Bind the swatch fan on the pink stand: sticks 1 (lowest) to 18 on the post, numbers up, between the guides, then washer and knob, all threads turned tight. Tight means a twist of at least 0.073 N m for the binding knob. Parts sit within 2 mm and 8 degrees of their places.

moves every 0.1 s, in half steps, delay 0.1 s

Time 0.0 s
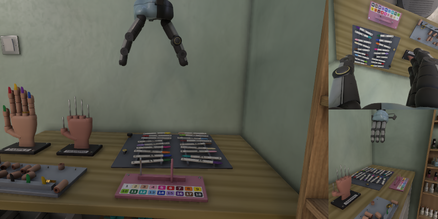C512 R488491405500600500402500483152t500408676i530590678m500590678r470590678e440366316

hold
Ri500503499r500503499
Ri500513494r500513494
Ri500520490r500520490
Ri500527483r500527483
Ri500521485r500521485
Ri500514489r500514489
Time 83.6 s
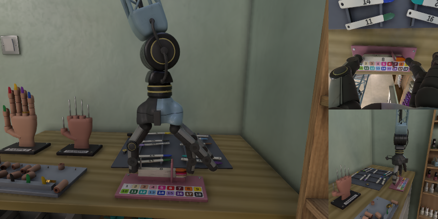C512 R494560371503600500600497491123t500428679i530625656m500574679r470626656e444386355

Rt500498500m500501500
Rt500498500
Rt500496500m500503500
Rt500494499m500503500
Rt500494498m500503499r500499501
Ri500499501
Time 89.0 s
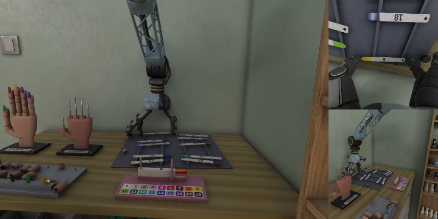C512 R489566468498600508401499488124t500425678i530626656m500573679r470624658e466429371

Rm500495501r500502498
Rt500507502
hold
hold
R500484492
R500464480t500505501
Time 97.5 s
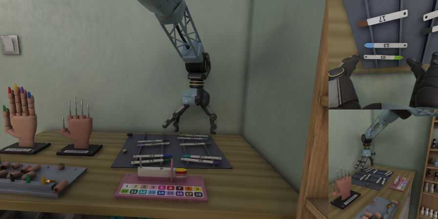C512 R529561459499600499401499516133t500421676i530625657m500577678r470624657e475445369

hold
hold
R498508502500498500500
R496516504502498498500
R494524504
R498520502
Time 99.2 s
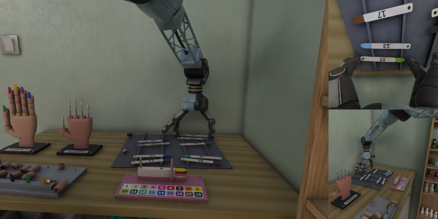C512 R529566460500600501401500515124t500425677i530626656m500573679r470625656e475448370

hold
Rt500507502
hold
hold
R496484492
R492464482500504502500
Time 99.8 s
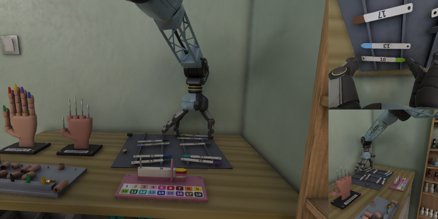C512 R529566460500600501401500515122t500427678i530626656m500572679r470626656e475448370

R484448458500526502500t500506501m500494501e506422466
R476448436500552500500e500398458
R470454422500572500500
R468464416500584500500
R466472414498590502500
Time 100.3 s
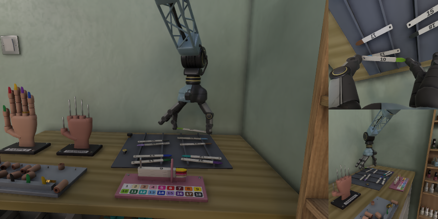C512 R524555448500600501411500546121t500428679i530626656m500573679r470626656e474426361

R466476410498596502500
R464478408498598502500
R462482404498600502500
R462486402498604502500
R462488400498606500500
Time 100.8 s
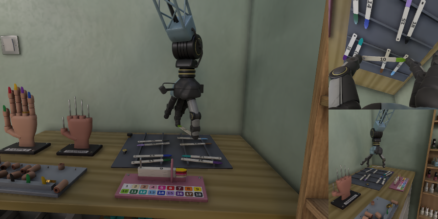C512 R515549425501600501477499597121t500428679i530626656m500573679r470626655e464403355

R462490398498608500500
R460492398498608500500
R462494398498608502500
R460496398498608502500
R462500400498606502500
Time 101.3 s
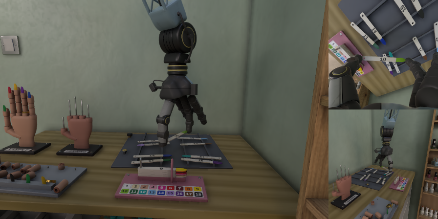C512 R505547398501600501568499573121t500428679i530626656m500573679r470626655e449387351

R462502406498600500500
R468506414496586500500
R474508430498562502500
R480510450498538502500
R488512468498518500500
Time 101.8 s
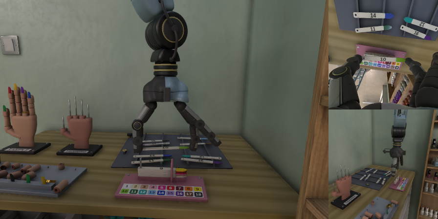C512 R496548374501600500600499496121t500428679i530626656m500573679r470626655e441380349

R492512486
hold
R500502498
hold
hold
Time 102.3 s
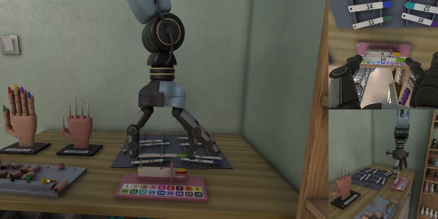C512 R495550371501600499600499492121t500428679i530626656m500573679r470626655e441380349

hold
R500502502
R498504502
R498508502
R498510500
R500512500
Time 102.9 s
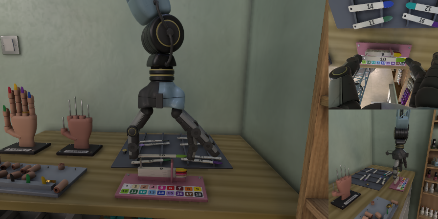C512 R494551371501600499600499492121t500428679i530626656m500573679r470626655e441381350

R500512500
R500518500
R500524500
R500526500
R500524500
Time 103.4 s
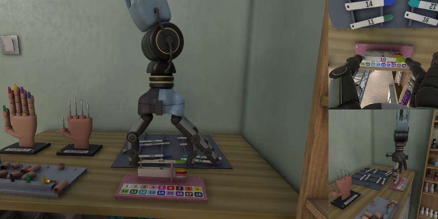C512 R494555371501600499600499492121t500428679i530626656m500573679r470626655e444383351

R500516498
R500510500
hold
hold
R500500500
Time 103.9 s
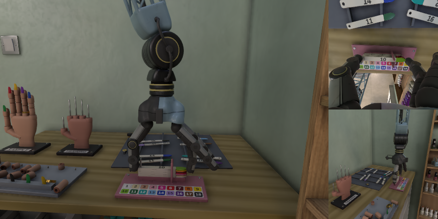C512 R494559371501600499600499492121t500428679i530626656m500573679r470626655e446386353

hold
Rt500504501m500495501
Rt500501500m500498500
Rt500499500m500501500
hold
Rt500499500m500501500
Rt500499500m500501500
Rt500497500m500503500
Rt500496500m500503500
Rt500495499
Rt500495499i500499501m500502500r500499501
Rt500495498
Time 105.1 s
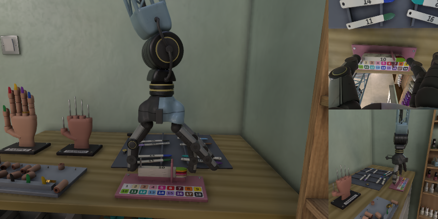C512 R494559371501600499600499492132t500423678i530626656m500578679r470626655e446386353

hold
hold
hold
R498482508500498500500t500502499m500498499
R494468520500496500500t500503500i500499501m500497501r500498501
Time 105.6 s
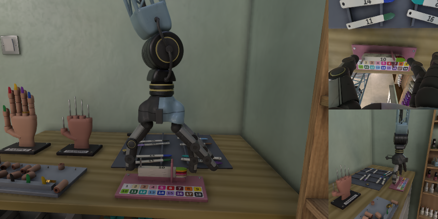C512 R494558371501600499600499492136t500419677i530625656m500579679r470625656e445385352

R486468548500486500500t500506501i500493506m500493502r500494505
R476484574500476500500t500499500i500500501m500500499r500501500
R474502588500470500500t500501500i500499501m500496500r500500501
R474516586502472500500t500504501i500493505m500493501r500494505
R480526566502478500500t500499499i500502498m500502499r500501499
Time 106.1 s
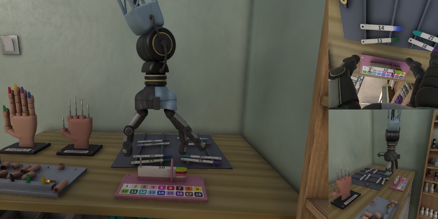C512 R490554387501600499600499510129t500422677i530622659m500574679r470623658e439385357

R486530546500488500500
R492526524
R496518510
R502510502502500500500
Rm500501500
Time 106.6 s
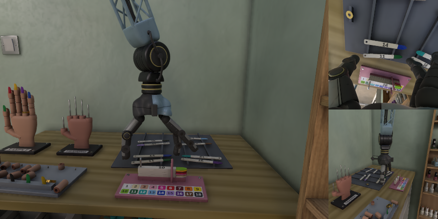C512 R487561396501600499598499518132t500421676i530624657m500576678r470624657e439391364

hold
hold
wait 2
R498508500
R496516498502502498500
R496520498
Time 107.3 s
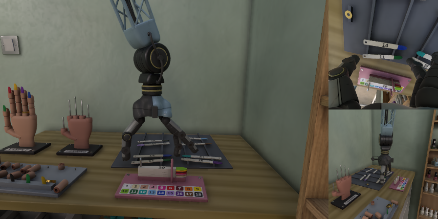C512 R487563396501600500599499517133t500421676i530624657m500577678r470624657e440392364

R498518500
R500514500
R500510500
hold
hold
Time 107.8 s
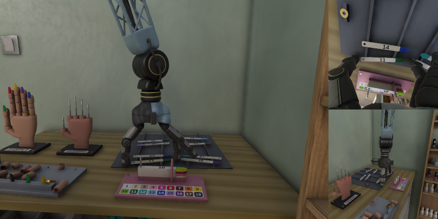C512 R487566396502600500599498517133t500421676i530624657m500577678r470624657e441394365

hold
Rt500507502m500495501r500501499
hold
Rm500495501r500501499
Rt500507502m500495501
Rm500495501
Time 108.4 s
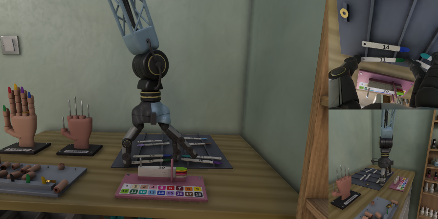C512 R487566396502600501599498517124t500426677i530624657m500573679r470625656e441394365

Rt500507502
hold
hold
Rt500506501
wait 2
R502482498
R502462494
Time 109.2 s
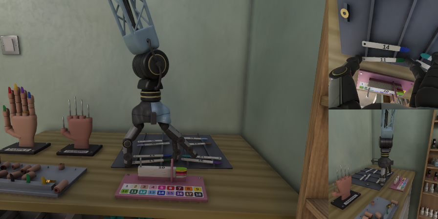C512 R487565396501600500599499517122t500429679i530624657m500574679r470625656e441393364

R506442482500502498500
R508432468500506500500
R514434450500516500500
R520444432500524500500
R522464424498526500500
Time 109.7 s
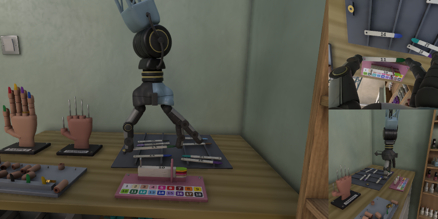C512 R489550387502600501600498509121t500429679i530624657m500574679r470625656e436383357

R524482426498524500500
R520500440500520500500
R514510454500512500500
R508514474498506500500
R502514490
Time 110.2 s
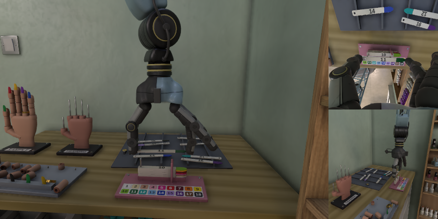C512 R494548372502600500600498492121t500429679i530624657m500574679r470625656e439379349

hold
R500504498
hold
hold
hold
R498500500
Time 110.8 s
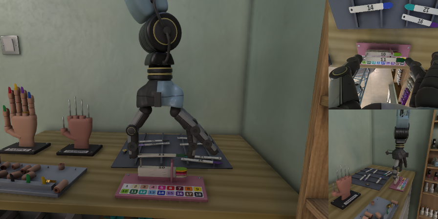C512 R494550371502600500600497492121t500429679i530624657m500574679r470625656e440379349

R498504502
R498508502
R500510500
R500510500
R500512500
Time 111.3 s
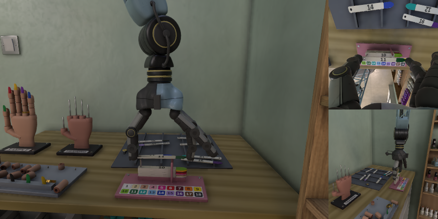C512 R494551371503600500600497492121t500429679i530624657m500574679r470625656e440380350

R500516500
R500522500
R500524500
R500522500
R500514500
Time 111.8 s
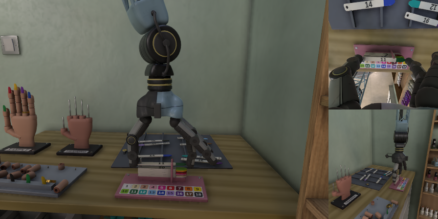C512 R494557372502600500600498492121t500429679i530624657m500574679r470625656e444384352

R498508498
R498504500
R500502500
hold
hold
hold
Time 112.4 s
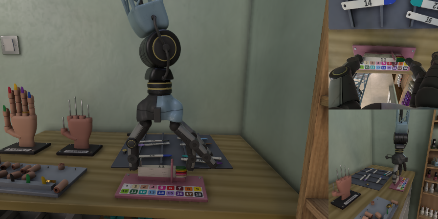C512 R494558371502600500600498492124t500428679i530624657m500576678r470625656e445385352

hold
Rt500502500m500497500
Rt500499500m500501500
hold
Rt500499500
Rt500499500m500501500
Rt500498500
Rt500496500m500504500
Rt500494499m500503500
Rt500494498
Rt500494498r500500501
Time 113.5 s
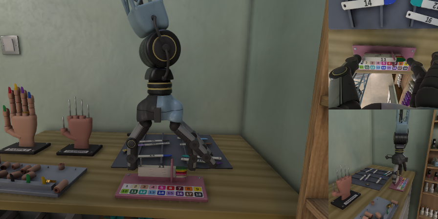C512 R494558371503600500600497492131t500424679i530624657m500579678r470625656e445385352

hold
Rt500497499
Rt500498499
Rm500501500
hold
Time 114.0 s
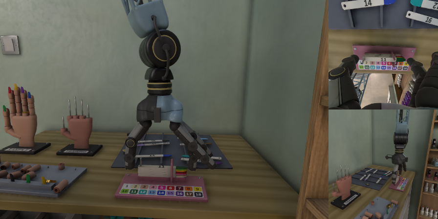C512 R494558371503600500600497492138t500418676i530624657m500580678r470624658e445385352

hold
R500498500t500501500
R506484506t500502500m500497500
R516472516t500503501i500499501m500495501r500500499
R536472534t500501500i500501500m500500499r500501499
R554480552500504502500t500499500m500499500
R566490566500506502500t500503501i500498502m500495501r500502498
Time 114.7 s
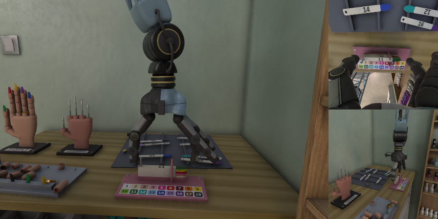C512 R498554375503600500600497492133t500420676i530624657m500577679r470621660e443384353

R572498570500506502500t500500499i500499500m500499500r500503497
R572504570500506500500t500502500i500499500m500498500
R572510570500506500500t500499499i500501499m500502499r500505496
R568518566500506500500
R560522558502506500500
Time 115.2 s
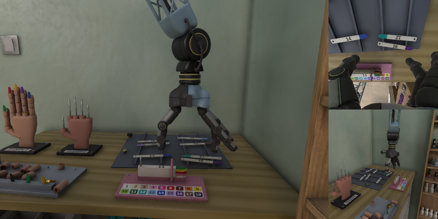C512 R518554394500600499599499486131t500421676i530624657m500576678r470623659e449399364

R546526544r500501499
R532526532
R518522518500500498500
R508516508
R502508502
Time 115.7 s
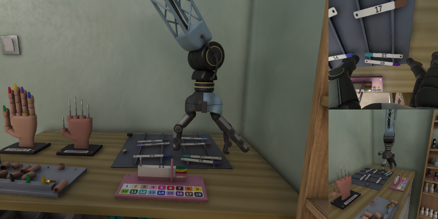C512 R527560403500600499599500484133t500421676i530624657m500577678r470625657e454408368

hold
hold
hold
R500508498
R500516496502502498500
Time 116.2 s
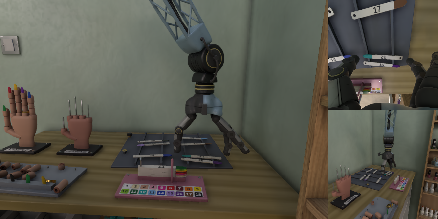C512 R527561403501600499599499484133t500421676i530624657m500577678r470625657e454408368

R498520496
R498518498
R500514500
R500510500
hold
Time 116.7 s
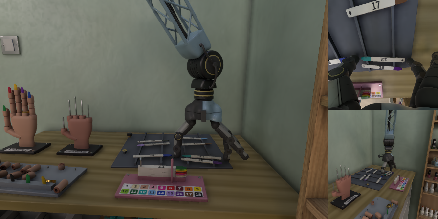C512 R527566403502600500598499483133t500421676i530624657m500577678r470625657e455410369

R500500500
hold
hold
Rt500503501i500501499m500496501r500501499
Rt500507502m500495501
Rm500495501
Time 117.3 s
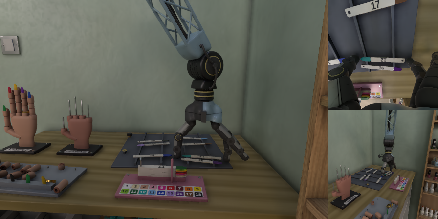C512 R527566403502600500598498483132t500421676i530624657m500576678r470625657e455411369

Rt500507502m500495501r500501499
Rt500507502m500495501
hold
Rt500507502
hold
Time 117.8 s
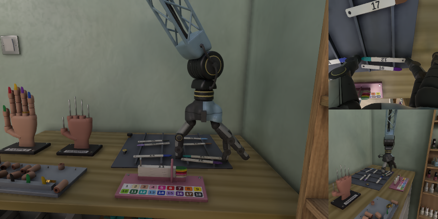C512 R527566403501600500598499483122t500426678i530625656m500572679r470626655e456411369

hold
R496480496
R492460492500492498500
R482446482500462498500
R472446472500428500500
R468454468500406500500
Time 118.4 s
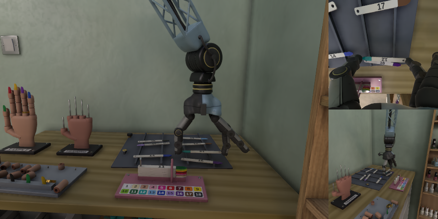C512 R524558400502600500600498500122t500428679i530625656m500573679r470626655e454401362

R468464466500398500500
R466476468500394502500
R466480466500392502500
R466482464500392502500
R466484466500392502500
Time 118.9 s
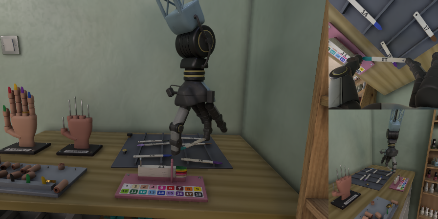C512 R516550392501600502558498581122t500428679i530625656m500573679r470626655e458389345

R468488466500392502500
R468492466500392502500e528480434
R466492464500392500500e526484434
R466494466500392500500e524486438
R466496466500392502500e522492444
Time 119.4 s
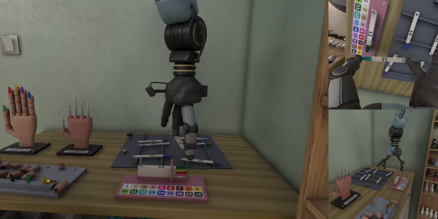C512 R508547384499600502474498597122t500428679i530625656m500573679r470626655e463384332

R468498466500392502500e522494446
R468502466500398502500e520496450
R470502470500406502500e520498456
R474506474498422502500e516502466
R478510478500442500500e514504476
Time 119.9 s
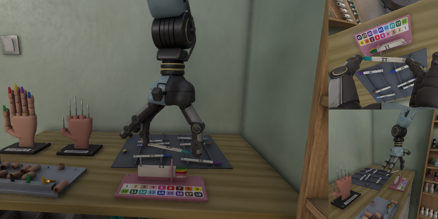C512 R498547375498600500404498528122t500428679i530625656m500573679r470626655e468383317

R482512486500466500500
R490512492
R496510496
R498506498
hold
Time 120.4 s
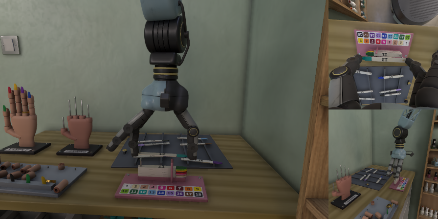C512 R495550372498600499400498507122t500428679i530625656m500573679r470626655e470383316

hold
hold
R500502500
R500504500
R500508500
R500512500
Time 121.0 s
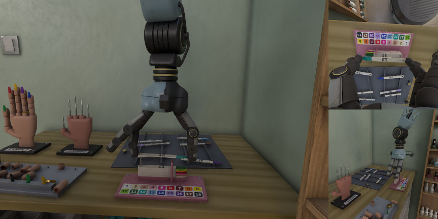C512 R495551372498600499400498508122t500428679i530625656m500573679r470626655e470384316

R498514500
R500514500
R500516500
R500518500
R500520500
